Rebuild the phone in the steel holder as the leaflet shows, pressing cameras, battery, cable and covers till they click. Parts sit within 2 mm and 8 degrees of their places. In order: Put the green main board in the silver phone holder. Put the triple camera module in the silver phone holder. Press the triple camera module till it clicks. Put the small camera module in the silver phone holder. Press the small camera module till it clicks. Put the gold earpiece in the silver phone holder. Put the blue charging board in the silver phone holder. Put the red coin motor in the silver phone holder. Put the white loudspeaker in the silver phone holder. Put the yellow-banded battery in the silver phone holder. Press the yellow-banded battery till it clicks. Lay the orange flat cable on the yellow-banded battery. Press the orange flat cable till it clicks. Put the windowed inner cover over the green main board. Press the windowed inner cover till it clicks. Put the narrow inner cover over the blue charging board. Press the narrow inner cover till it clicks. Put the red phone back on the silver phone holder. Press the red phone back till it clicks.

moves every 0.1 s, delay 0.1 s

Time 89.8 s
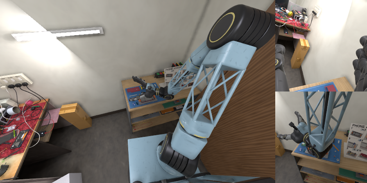C549 R494643372402507520516458590152t500408676i530590678m500590678r470590678e580528327

hold
Ri500503499r500503499
Ri500513494r500513494
Ri500520490r500520490
Ri500528483r500528483
Ri500522485r500522485
Ri500512491r500512491
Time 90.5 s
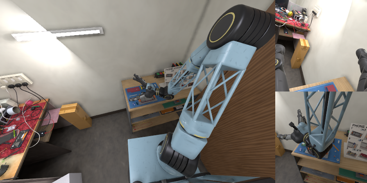C549 R494643372402507520516458590152t500407676i530615665m500590678r470615665e580528327

Ri500506494r500506494
hold
hold
R499500500499498499500t500504500m500497500
R497501501498496498500t500507500m500493500
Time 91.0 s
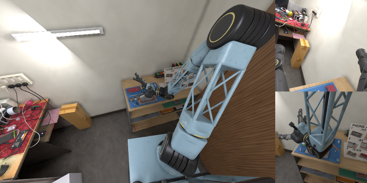C549 R494643372402507520515458590152t500407676i530619662m500590678r470619662e580528327

R494501501496492496500t500510500m500490500
R492501502494488494500t500510500m500490500
R492502503493487492500t500506500m500501500
R494503504493487490500t500508502i500504497m500486503r500504497
R496502505494488489500t500496499i500506495m500499499r500506495
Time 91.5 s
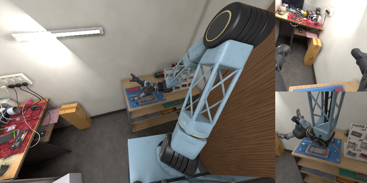C549 R491644373402517501495467594137t500420677i530619662m500581679r470619662e576527326

R497502507494489487500t500499499m500498499
R498502508494491486500t500501499m500502498
R499501509495492485500t500504499i500501499r500501499
R502500511496493485500t500511502i500499501m500483502r500499501
R503499513497494484500t500524503i500495504m500463501r500495504
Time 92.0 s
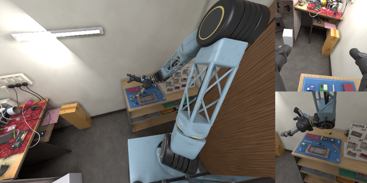C549 R490646377412542479469483594125t500423676i530624658m500572679r470624658e567524324

R504497515497495483500t500502500i500501499m500497500r500501499
R504495516498496482500t500494498m500514498
R506494518499498482500m500523498
R507492520500499482500
R507489523502500482500
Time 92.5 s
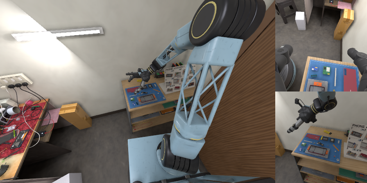C549 R493645385429564472461496592124t500424676i530624657m500572679r470624657e560521321

R507486524503501482500
R507483526504503482500
R507480528505504482500
R507476529506505483500
R506474529507506484500
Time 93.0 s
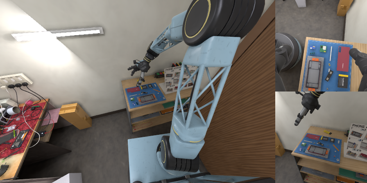C549 R498636401454587481466503594127t500424676i530625657m500574678r470625657e550518315

R506476525507506486500
R503481518506504490500
R502489510503502495500
R501496504
hold
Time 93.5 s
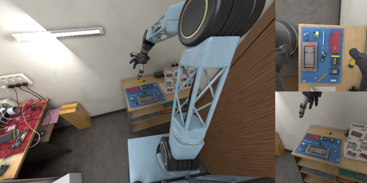C549 R500628409467594490472500596127t500424676i530625657m500574678r470625657e547517312

R500500500501500500500
hold
hold
hold
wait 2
R499508499500494499500t500504500m500499500
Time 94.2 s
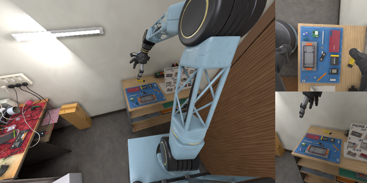C549 R500628409467594491472500596127t500424676i530625657m500574678r470625657e547517312

R498517499500488498500t500508500m500495500
R496522499500481498500t500511500m500492500
R496521498501475497500t500510500m500489500
R496520497502471497500t500507500m500489500
R495520496502471497500t500505500m500488500
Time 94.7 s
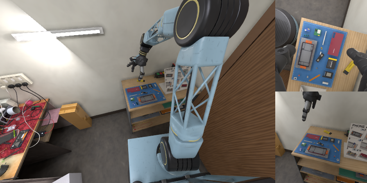C549 R499635408473595484448500586110t500433676i530625657m500567678r470625657e546520319

R495520497502472497500t500505500m500489500
R495520497502472497500t500506500m500488500
R495520496503471498500t500508500m500488497
R495520496503471498500t500509500m500488492
R496520496503472498500t500509500m500489487
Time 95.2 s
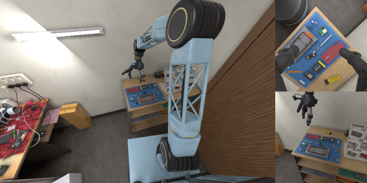C549 R497646406488597477412500547085t500440676i530625657m500549678r470625657e543525327

R495520496503472499500t500508500m500490485
R495520496503471499500t500509496m500490490
R495520496504471499500t500510490m500496494
R495520496504472500500t500511485m500497498
R496520496504472500500t500511485m500498499
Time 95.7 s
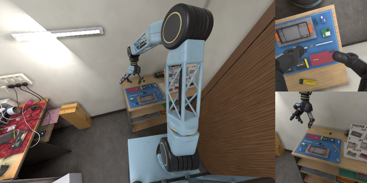C549 R494657404501598480400500495055t500454673i530625657m500532661r470625657e541528332

R497520496503472500500t500509492m500499500
R496520495503472501500t500505502i500498502m500491497r500498502
R495520496503472501500t500494505i500500499m500499500r500500499
R496519495503471501500t500497499
R496520496503471502500t500501496
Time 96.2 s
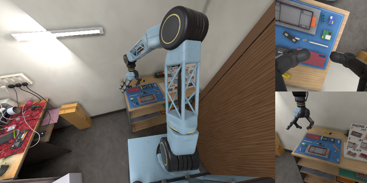C549 R492669402509599489419501441041t500464662i530623659m500527659r470623659e540530335

R497520495503472503500t500504496i500503497m500502501r500503497
R497520496503472503500i500504497m500495498r500504497
R497520496502472502500t500509497i500501499m500484493r500501499
R496520496502471502500t500500499i500504496m500501501r500504496
R497520496502471503500t500501500
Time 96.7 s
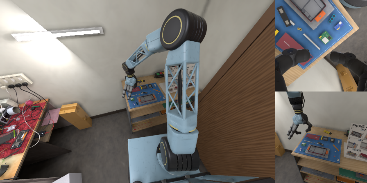C549 R491679400508600497455501411034t500467658i530622660m500524658r470622660e543532338

R498520495501472504500t500498501m500510504
R497520496500472504500
R497520496500472503500
R497520496500473503500
R497520497500479503500
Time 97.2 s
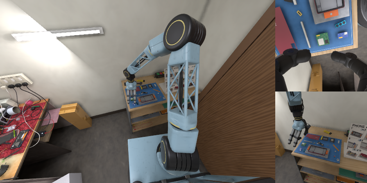C549 R489690398503600501507501400039t500468658i530624657m500530660r470624657e548537344

R499521498500486502500
R499525500
R500529500500498500500
R500528500
R500522500
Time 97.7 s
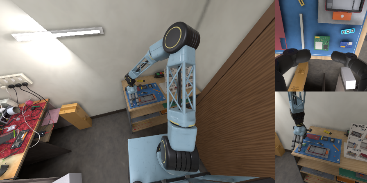C549 R488702397499600501530501404039t500468658i530624657m500530660r470624657e549544352

R500514500
R500509500
R500505500
hold
hold
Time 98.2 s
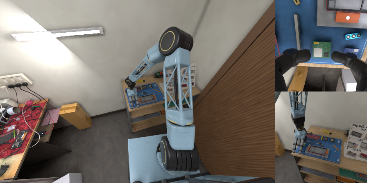C549 R488710397500600501529501404039t500468658i530624657m500530660r470624657e546549356

hold
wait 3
R501505500
R501509500
R501509500
R500504500
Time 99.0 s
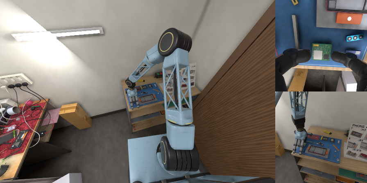C549 R488712397499600501529501404039t500468658i530624657m500530660r470624657e546550357

R500501500
hold
Rt500503500m500498500
Rt500507500m500495500
Rm500495500
Rt500504500m500495500
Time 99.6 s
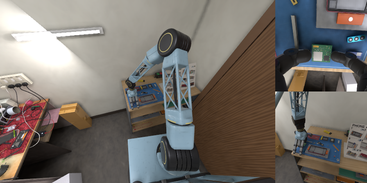C549 R488713397500600501529501404036t500470658i530624657m500529660r470624657e545550358

Rt500499499m500498499
Rt500500499i500495504m500495498r500495504
Ri500493506r500493506
Rt500502499i500492506r500492506
Rt500503499i500492506r500492506
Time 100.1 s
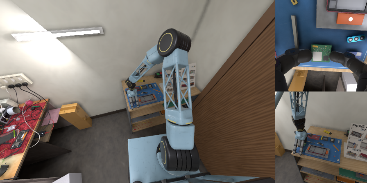C549 R488713397500600501529501404033t500470658i530620661m500526660r470620661e545550358

Ri500492506r500492506
hold
Ri500494504r500494504
R500499500i500495503m500497499r500495503
R500496500i500497502r500497502
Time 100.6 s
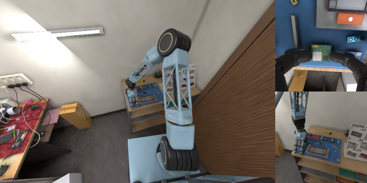C549 R488713397500600501529501404033t500470658i530611668m500526660r470611668e545550358

R500492500i500499501r500499500
R501488500i500501499r500501499
R501481500i500502499r500503499
R502476499t500502499i500503498r500503499
R508479499499501500500r500502499
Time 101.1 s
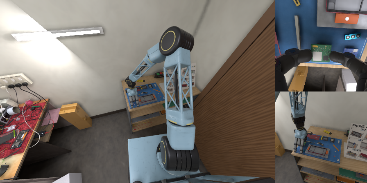C549 R488708397500600501530501404033t500471658i530609669m500527660r470610668e547547355

R519486499
R532494498
R542498496i500501499m500498500r500501499
R547500496
R546501497m500498499r500501499
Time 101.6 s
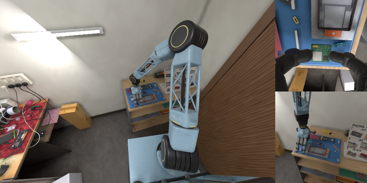C549 R503701396499600500529501404033t500471658i530611667m500527660r470611667e560541348

R535501498m500497499
R523503498
R511510499
R504516499500500499500
R500515500
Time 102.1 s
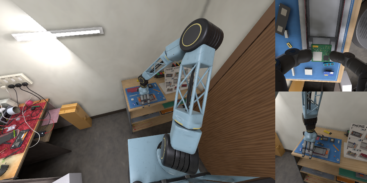C549 R516703396499600500529501404033t500471658i530612666m500527661r470612666e566541347

R499510500
hold
hold
hold
R500500500
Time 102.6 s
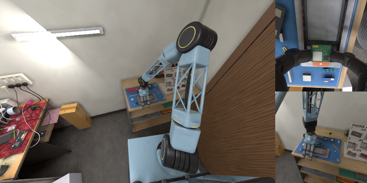C549 R516708396500600500529500404033t500471658i530612666m500527661r470612666e564543350

hold
hold
hold
R500502501
R501504501
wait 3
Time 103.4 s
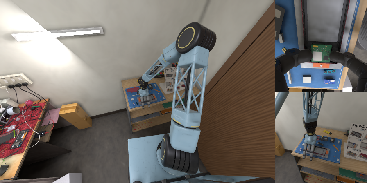C549 R517709396500600500529500404033t500471658i530612666m500527661r470612666e564544351

Rt500501499m500499499
Rt500499500m500499500
R500500500m500501500
hold
Rt500498500i500502499m500503500r500502499
Ri500507495r500507495
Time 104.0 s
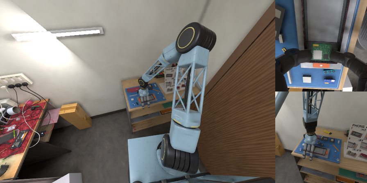C549 R517709396500600500529500404034t500470658i530612666m500527661r470612666e564544351

Ri500509493r500509493
Ri500509493r500508493
R500498500r500506495
R500495500i500504497r500504497
R500494500
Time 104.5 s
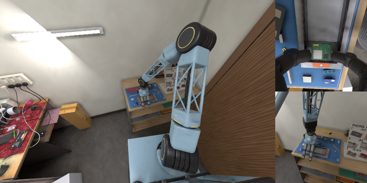C549 R517708396500600500529500404038t500469658i530623658m500529661r470623658e564544350

Ri500501499
hold
hold
R500496500
R497492498500499499500t500502500m500498500
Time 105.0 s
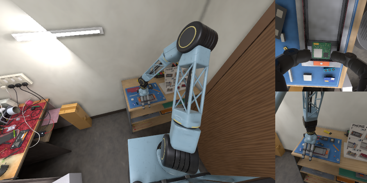C549 R517707396500600500529500404038t500468658i530624657m500530661r470624657e565542349

R483491487501493496500t500502499i500500501m500497498e476489492
R467493476502487492500t500505498i500495504m500492497r500497503
R460498472503485491500t500501500i500499500m500498500r500500499
R466504475502486492500t500503499i500498501m500495499r500498502
R481511485501492495500t500499501m500503502r500502498
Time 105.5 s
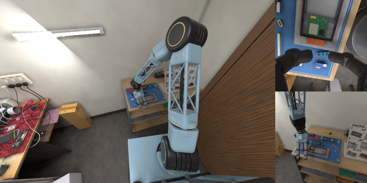C549 R505705387509599504545500411030t500471657i530619662m500525659r470623659e551538346

R493516494i500503497
R499515499i500503497
R501510500500500500500r500503497
Ri500505496
Ri500506495
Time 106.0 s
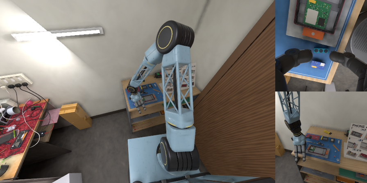C549 R501711384513599505549499413033t500471658i530615665m500527660r470622660e541541349

R500500500
Ri500505496
Ri500505496
Ri500505496
Ri500503497
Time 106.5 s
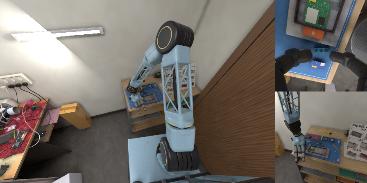C549 R501711384513599506549499413033t500471658i530622660m500527660r470623659e541541349

hold
hold
R501505501
R502510501500499499500
R501509501
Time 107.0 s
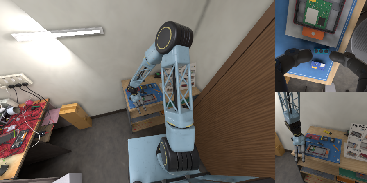C549 R501712384513599505549499413033t500470658i530624657m500527660r470623659e541542349

R500504500
R500501499
hold
hold
R500500500t500502500m500498500r500502498
Rt500505500m500495500
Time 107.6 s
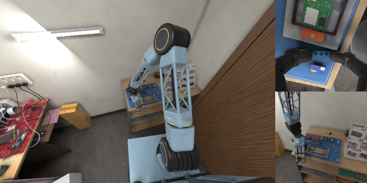C549 R502714384513599506550498413033t500471658i530624657m500527660r470623659e539544351

Rm500495500
Rt500504500m500495500
Rt500499500m500499499
Rt500501499i500497503m500496498r500501499
Ri500493506r500497502
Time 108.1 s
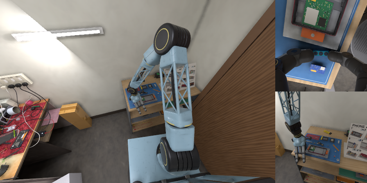C549 R502714384513599506550498413026t500474658i530624657m500523661r470622660e539543351

Rt500502498m500496498r500496504
Ri500493506r500496503
Ri500493505r500498501
Rm500496499r500497502
Rt500502499i500497502r500495503
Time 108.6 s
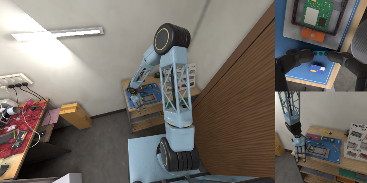C549 R502714384513599506550498413026t500473658i530616665m500523660r470615665e539544351

R500498500i500496502r500495503
R500496500
R500493500m500497499r500498501
R500488500i500501500
R501481500t500502500i500502499r500501499
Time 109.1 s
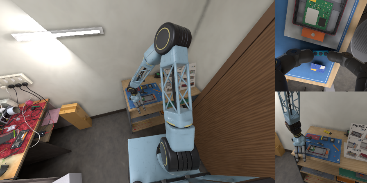C549 R501713384513599506550498413026t500473658i530609669m500523660r470609668e540543350

R501476500500502500500r500502499
R503478500499508500500i500501499r500503499
R505485502499517500500
R509493503500528500500
R511498504500537500500t500502499i500501499r500502498
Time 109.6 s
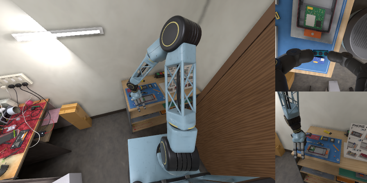C549 R503703384514599503539498408026t500473658i530611667m500522660r470612667e544537344

R512500504500541500500i500501499r500504497
R513500505500541500500r500503498
R514500505500541500500r500499500
R514500504500541500500i500501500r500501499
R514500504500541500500
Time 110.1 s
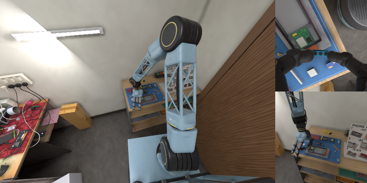C549 R509702386513599494468498405026t500473658i530612666m500522660r470615665e544537344

R514500504500541500500r500499500
R514500504500541500500
R513500504500539501500
R510500503500530501500
R507501501500520500500
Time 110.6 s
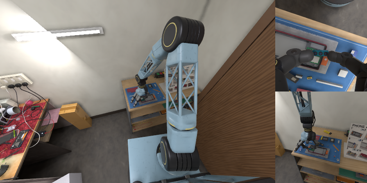C549 R516702389504599486409498459026t500473658i530613666m500522660r470612666e546536344

R503507500500510500500
R501513500
R501513500
R500509500
R499505499
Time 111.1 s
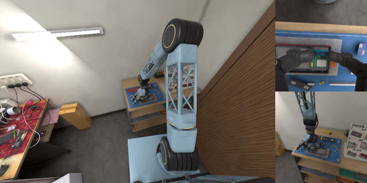C549 R518707389502599486404498471026t500473658i530613666m500522660r470612666e546539347

R500502500
hold
hold
hold
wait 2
R499502500500501500500
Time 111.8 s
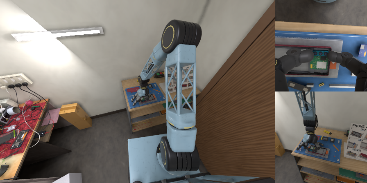C549 R517708389503599486404498471026t500473658i530613666m500522660r470612666e546539347

R499504499
hold
hold
hold
Rt500501500m500499500
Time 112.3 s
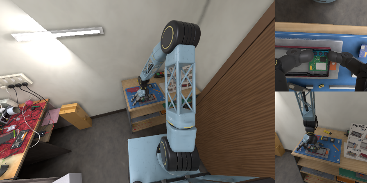C549 R517709389502599486404498472026t500473658i530613666m500522660r470612666e545540348

Rt500501500m500499500
Rt500499500m500501500
hold
Rt500498500m500502500
Ri500505496m500503500r500505496
Rt500499500i500508494r500509494
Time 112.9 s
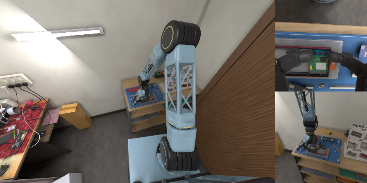C549 R517709389502599486404498472028t500472658i530613666m500524661r470613666e545540348

Ri500509493r500508494
R500498500i500507494r500507495
R500495500
R500494500i500502498
Ri500504496r500501499
